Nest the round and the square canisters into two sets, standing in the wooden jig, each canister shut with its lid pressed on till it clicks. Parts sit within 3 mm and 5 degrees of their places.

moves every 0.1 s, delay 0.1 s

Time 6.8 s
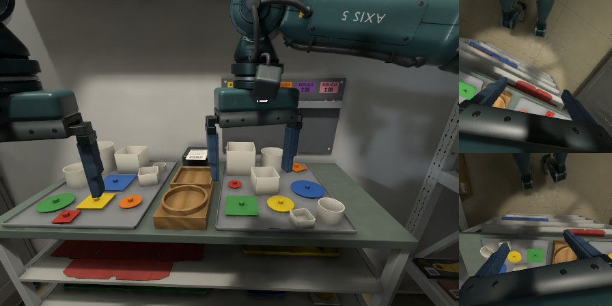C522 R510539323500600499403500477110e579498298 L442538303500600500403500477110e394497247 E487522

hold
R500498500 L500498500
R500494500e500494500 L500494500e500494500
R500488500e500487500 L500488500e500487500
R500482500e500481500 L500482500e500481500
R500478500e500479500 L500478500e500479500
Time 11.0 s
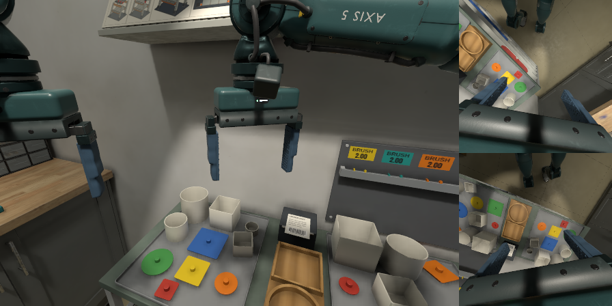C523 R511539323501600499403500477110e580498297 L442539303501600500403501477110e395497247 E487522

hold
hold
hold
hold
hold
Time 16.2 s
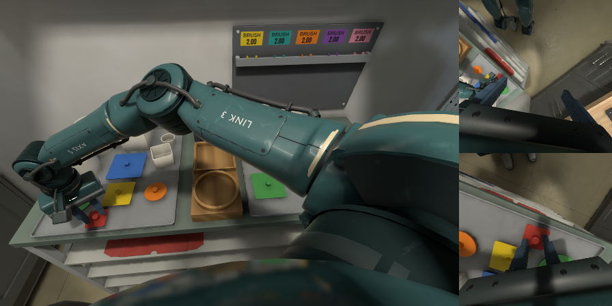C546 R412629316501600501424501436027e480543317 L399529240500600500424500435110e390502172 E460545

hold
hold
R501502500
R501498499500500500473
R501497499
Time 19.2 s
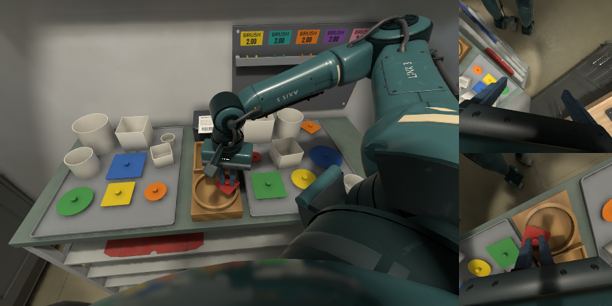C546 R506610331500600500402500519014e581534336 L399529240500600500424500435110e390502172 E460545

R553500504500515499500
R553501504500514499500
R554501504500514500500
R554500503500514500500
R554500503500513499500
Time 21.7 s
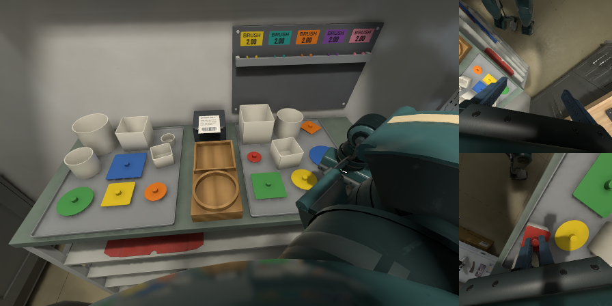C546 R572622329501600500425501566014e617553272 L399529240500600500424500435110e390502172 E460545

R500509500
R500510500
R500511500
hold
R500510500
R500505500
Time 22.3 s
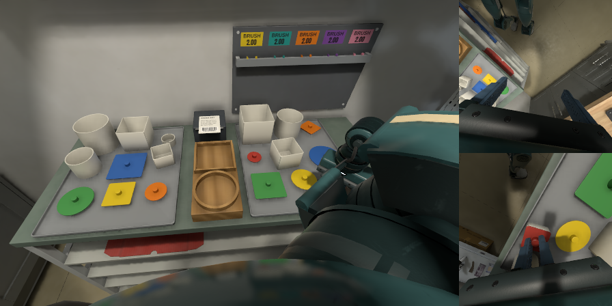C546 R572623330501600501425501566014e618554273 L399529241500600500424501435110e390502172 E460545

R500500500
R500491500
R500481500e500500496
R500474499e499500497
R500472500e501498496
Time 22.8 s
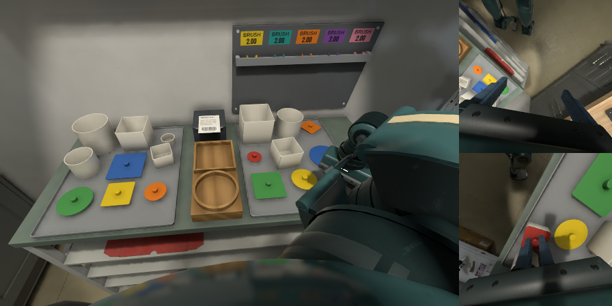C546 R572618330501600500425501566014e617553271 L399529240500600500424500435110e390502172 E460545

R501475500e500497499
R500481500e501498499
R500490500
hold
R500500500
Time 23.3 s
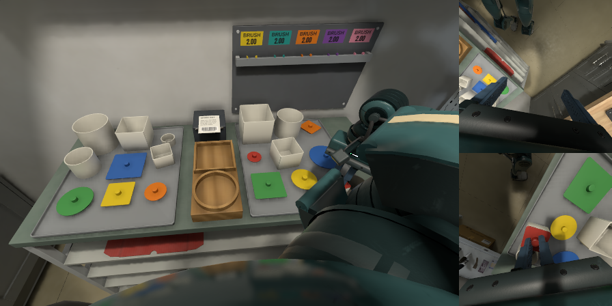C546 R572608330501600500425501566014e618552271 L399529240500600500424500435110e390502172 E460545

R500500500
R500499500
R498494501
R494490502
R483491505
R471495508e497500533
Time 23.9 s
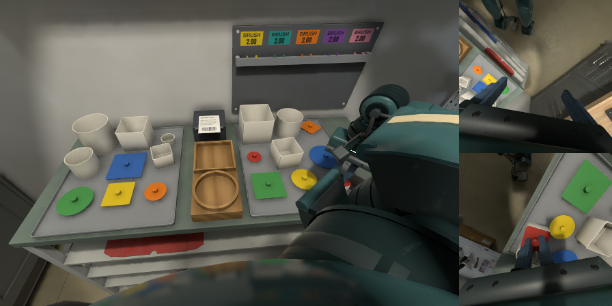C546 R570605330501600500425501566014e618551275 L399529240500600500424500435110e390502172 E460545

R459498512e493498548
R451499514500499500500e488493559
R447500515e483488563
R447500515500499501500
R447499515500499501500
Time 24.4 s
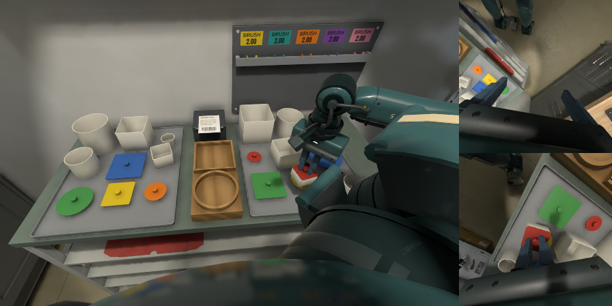C546 R546604337502600500424501565014e610547305 L399529240500600500424500435110e390502172 E460545

R447500515500499501500
R447500515500499501500
R447500516500499501500
R447500516500499500500
R447500516500498500500e449481535
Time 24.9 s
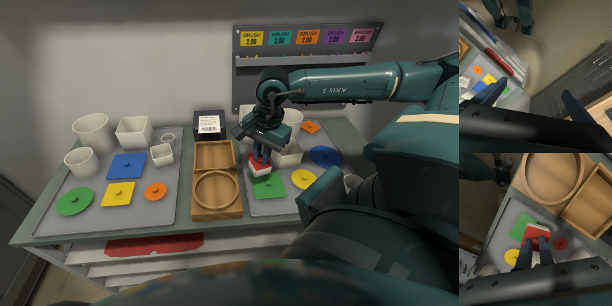C546 R517604346501600500423501564014e586536333 L399529240500600500424500435110e390502172 E460545

R447499516
R448499516501499501500
R448500515
R448500516500499501500
R447500516500498501500
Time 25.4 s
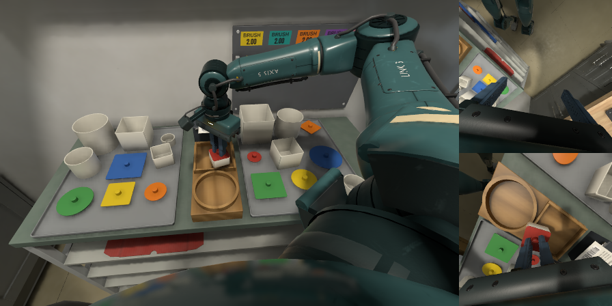C546 R488604354501600500422501562014e557531345 L399529240500600500424500435110e390502172 E460545

R447500515e446497506
R447499516501499500500
R449499516501499500500
R455500514
R462501512
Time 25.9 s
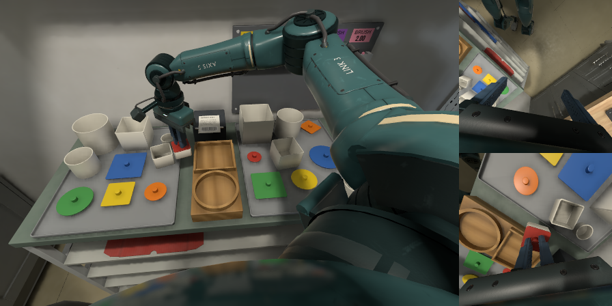C546 R460604362502600500420501560014e528531346 L399529240500600500424500435110e390502172 E460545

R476503508
R489507504
R497505503
hold
hold
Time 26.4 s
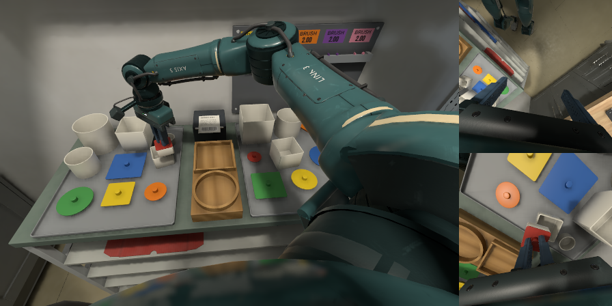C546 R451606365501600500420501560014e520534344 L399529240500600500424500435110e390502172 E460545

hold
hold
hold
R501500501
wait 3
R494502504500499500500
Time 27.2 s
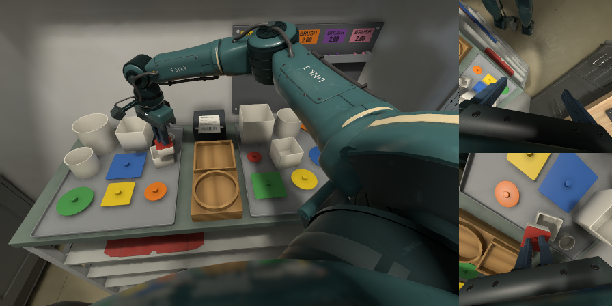C546 R451606366501600500420501560014e520534344 L399529240500600500424500435110e390502172 E460545

R488503509
R485506510
R486508510
R492511506
R497513502
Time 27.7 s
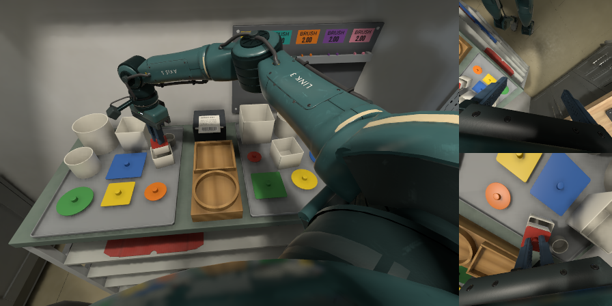C546 R445609370501600500420501559014e512538341 L399529240500600500424500435110e390502172 E460545

R500517500
R500519500
R500520500
R500520500
R500515500
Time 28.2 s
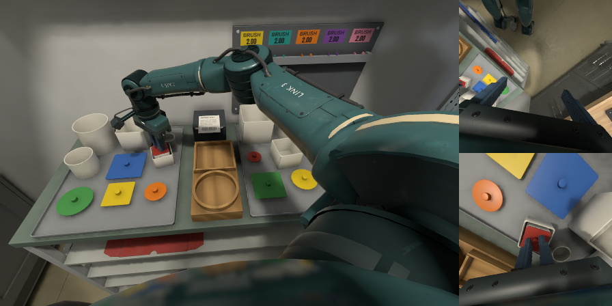C546 R445619370501600500420501559014e510544341 L399529240500600500424500435110e390502172 E460545

R500510500
hold
R500502500
hold
R500501500
hold
R500500500
R500500500500500500513
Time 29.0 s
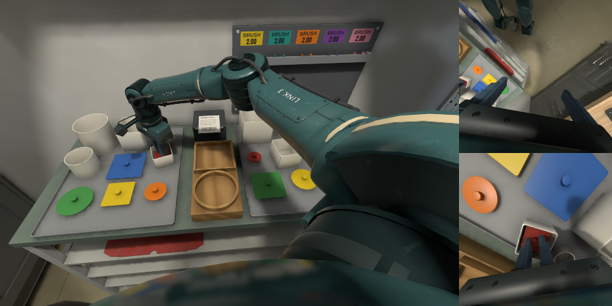C546 R445623370501600501420501559014e509545340 L399529240500600500424500435110e390502172 E460545

hold
R500499500
hold
hold
hold
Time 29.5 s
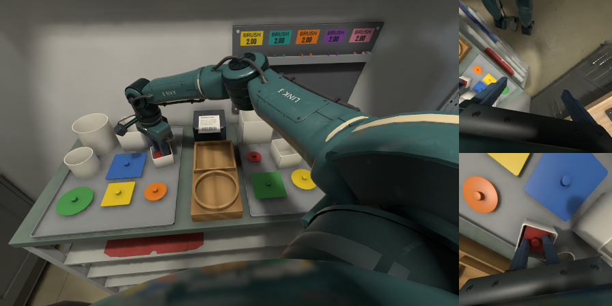C546 R445622370501600501420501559027e510545340 L399529240500600500424500435110e390502172 E460545

R500494500
R500486500
R502472501
R507462502
R517458504500500499500
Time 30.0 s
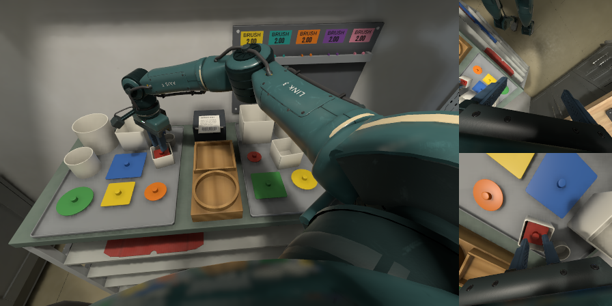C546 R446611371501600501420500559027e513539342 L399529240500600500424500435110e390502172 E460545

R528460506501500499500e529473509
R539470509501500499500e539477509
R547482511e545485508
R551493512500500499500
R551499512501500499500
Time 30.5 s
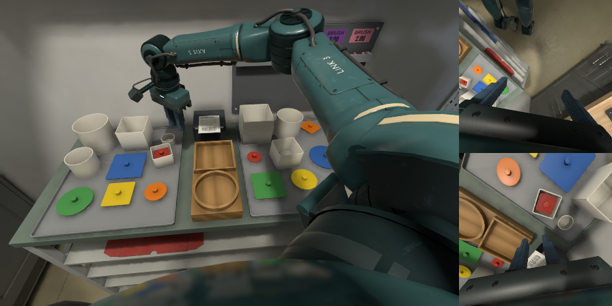C546 R467598375502600502420500559027e534529346 L399529240500600500424500435110e390502172 E460545

R551501512501500498500
R551501513501500498500
R551502513501500499500
R552502512501500499500
R552502512501500498500
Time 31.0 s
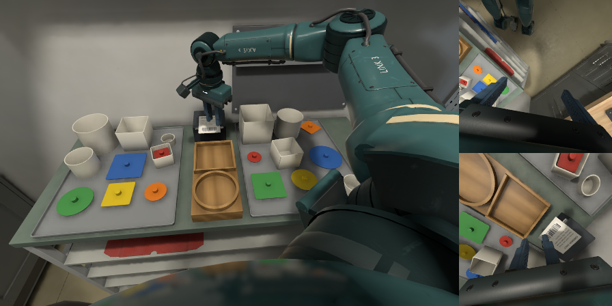C546 R496599382504600505420500559027e558530345 L399529240500600500424500435110e390502171 E460545

R551501512501500498500
R551501513502500499500
R552501513502500499500e534502486
R552502512501500498500
R551502513501501498500
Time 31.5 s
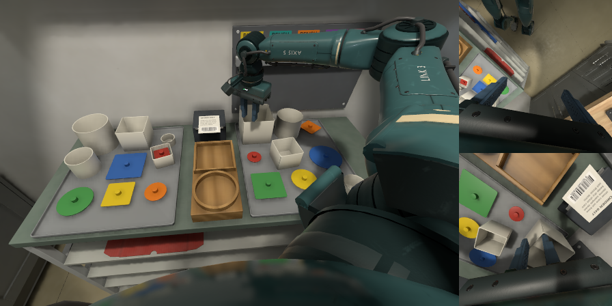C546 R524599389506600507419501559027e577532338 L399529240500600500424500435110e390502172 E460545

R551502513502501498500
R551501513
R552501512501500499500
R552501513502500499500
R552502513502500499500
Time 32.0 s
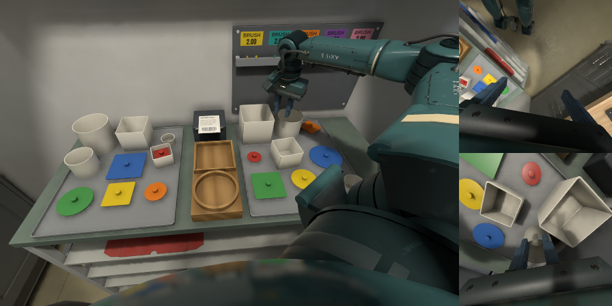C546 R552600395508599510420501560027e591537329 L399529240500600500424500435110e390502172 E460545

R551502513501500498500
R551504514501500498500
R548508516
R542518520501500499500
R533527524502500499500
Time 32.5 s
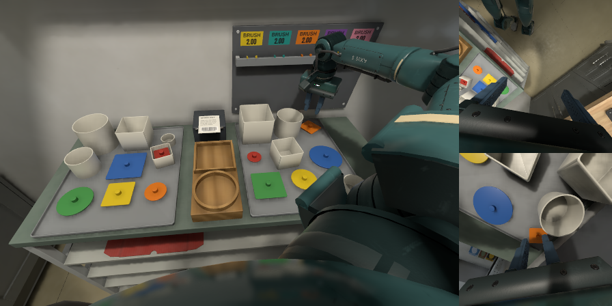C546 R578604404510599511420501560027e594539327 L399529240500600500424500435110e390502172 E460545

R521533525
R510534524501500499500e470502524
R502527518e473502520
R499517511
R499508505
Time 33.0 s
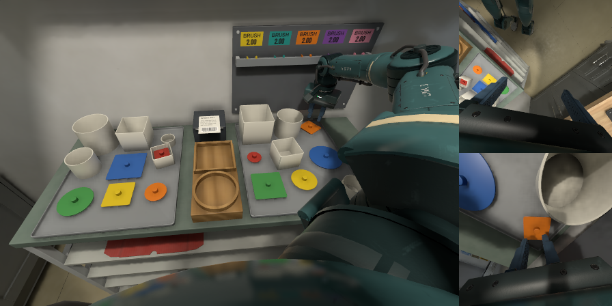C546 R584619414511599512420501560027e581540336 L399529240500600500424500435110e390502171 E460545

hold
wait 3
R499500500
hold
hold
R499506499
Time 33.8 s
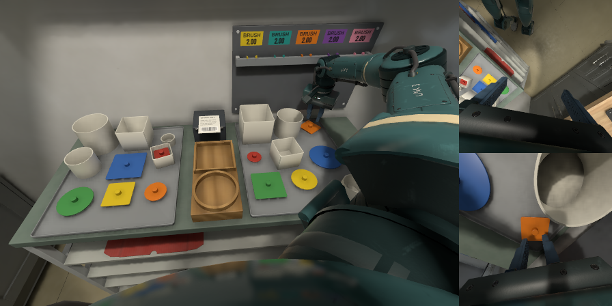C546 R584620414511599513420501560027e581541336 L399529240500600500424500435110e390502172 E460545

R499512499
R499515499
R499514499
R499511499
R500509500
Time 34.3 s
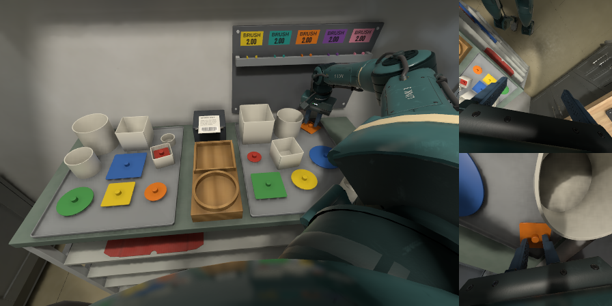C546 R583626414511599513420501560027e579543337 L399529240500600500424500435110e390502172 E460545

R500506500
R500503500
hold
hold
R500500500500501500473
hold
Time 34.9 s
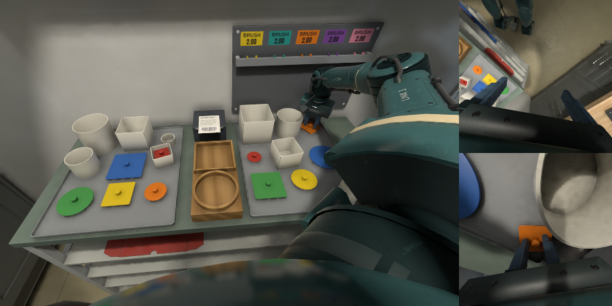C546 R583628414511599513420501560025e578544338 L399529240500600500424500435110e390502172 E460545

hold
hold
R500499500
R500493499
R500485498
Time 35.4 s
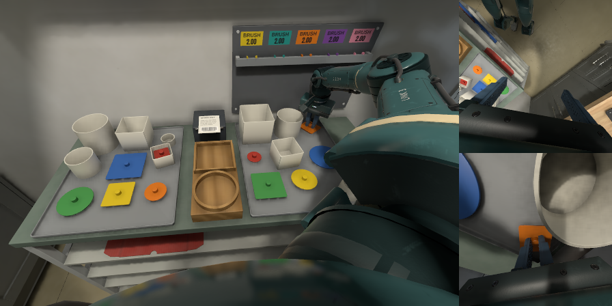C546 R583627413511599513420501560014e579543337 L399529240500600500424500435110e390502171 E460545

R501473494
R501461488
R499453484500501500500
R495451482500502500500
R485454480500503500500
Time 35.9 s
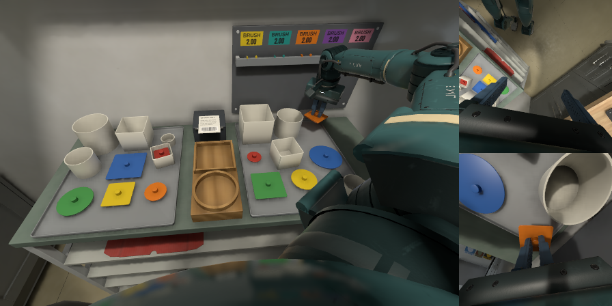C546 R582606407511598513421501561013e592538328 L399529240500600500424500435110e390502172 E460545

R475461479
R463473480499502499500
R453485482499503500500
R448495484499503500500
R447501485499503500500
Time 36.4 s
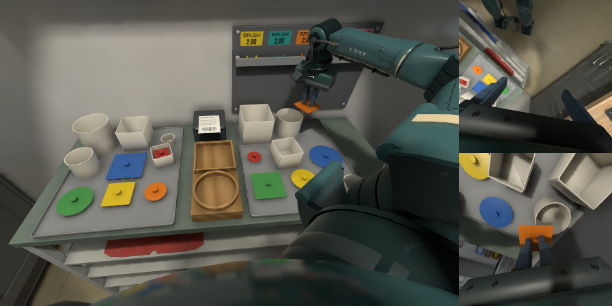C546 R562593397513598513424501565013e594538326 L399529240500600500424500435110e390502172 E460545

R447505486499503500500
R446505487500503501500e480490515
R447505487500503501500e477487516
R448504487500503501500e474489517
R448504487500503500500
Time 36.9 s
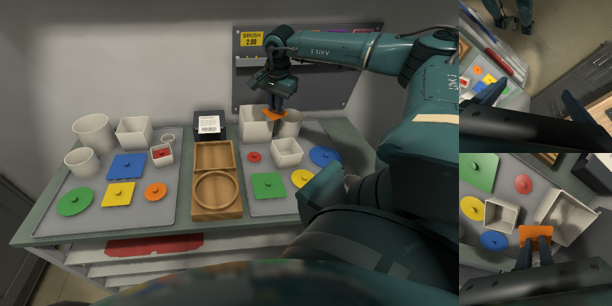C546 R533596390513598512428501570013e582532335 L399529240500600500424500435110e390502172 E460545

R447505486500503500500
R447505487500502500500
R447504487500502501500
R447504487500503501500
R448505487500503500500e457495511
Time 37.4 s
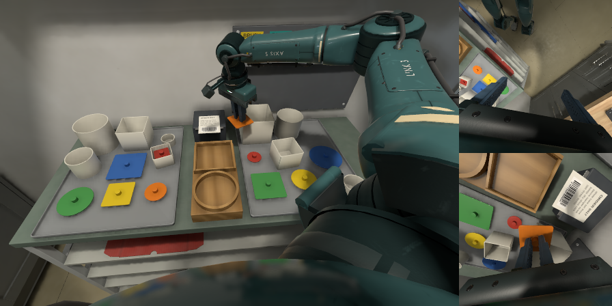C546 R505599383514598512432501573013e562530344 L399529240500600500424500435110e390502172 E460545

R447504487500503500500e454496509
R448504487500503501500e455497506
R448505487500502501500
R448504487500502500500
R447504487500502500500
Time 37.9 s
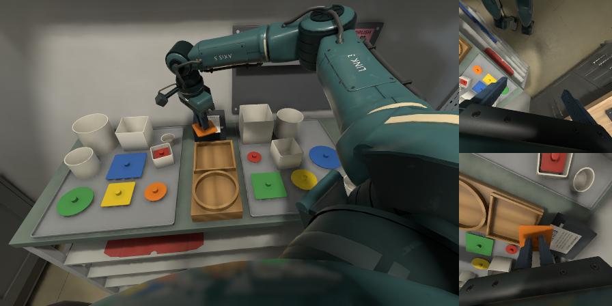C546 R476601376515598511436501577013e536529346 L399529240500600500424500435110e390502171 E460545

R449506488
R458512490501501501500
R469519492
R483519496500501500500
R494515499500501500500
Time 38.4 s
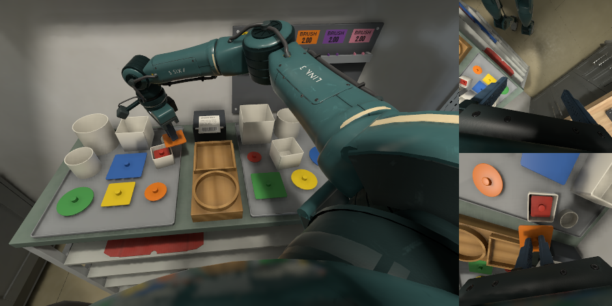C546 R456608371515598511438501578013e517535343 L399529240500600500424500435110e390502172 E460545

R499509500
hold
hold
hold
R494501500501500501500
R488502499
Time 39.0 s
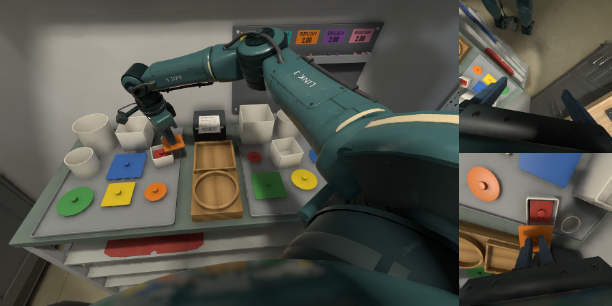C546 R456610371515598511438501579013e516536343 L399529240500600500424500435110e390502172 E460545

R482504497501500501500
R480506497502500502500
R482507498502500502500
R486508499501500502500
R491509499
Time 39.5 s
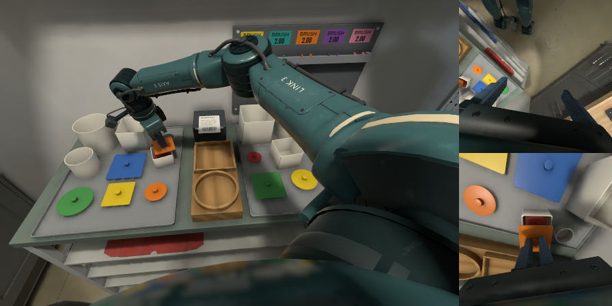C546 R446613370512598513438497579013e508539340 L399529240500600500424500435110e390502172 E460545

R497509499
R500509500
R501509500
R500509500
R500510500
